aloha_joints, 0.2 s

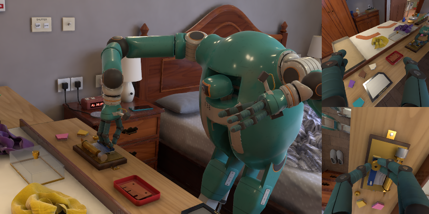R joints 86 59 -75 100 -95 79 -135, 486 -182 66, 0 1 -100, 96 27 1, 15, tips 0 -17 145, 12 12 146, -12 17 147. L joints 12 58 34 134 -97 66 -102, 445 310 307, 76 -50 -41, -60 -78 -17, 126, tips 0 75 145, 12 -74 147, -12 -74 147. Torso joints 455. Base. Camera 1176 919 630, -61 -73 -31, -78 62 7
[0.204, 1.006, 0.597, 2.330, -1.697, 1.158, -1.776, 1.00, 0.000, 0.075, 0.145, 0.012, -0.074, 0.147, -0.012, -0.074, 0.147, 1.493, 1.026, -1.315, 1.752, -1.666, 1.379, -2.364, 0.12, 0.000, -0.017, 0.145, 0.012, 0.012, 0.146, -0.012, 0.017, 0.147, 0.455, 0.000, 0.000, 0.000]

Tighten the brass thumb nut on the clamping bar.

[0.204, 1.006, 0.596, 2.330, -1.698, 1.159, -1.776, 1.00, 0.000, 0.075, 0.145, 0.012, -0.074, 0.147, -0.012, -0.074, 0.147, 1.472, 1.023, -1.291, 1.752, -1.678, 1.387, -1.852, 0.00, 0.000, -0.006, 0.140, 0.012, 0.004, 0.142, -0.012, 0.005, 0.142, 0.454, 0.000, 0.000, 0.000]
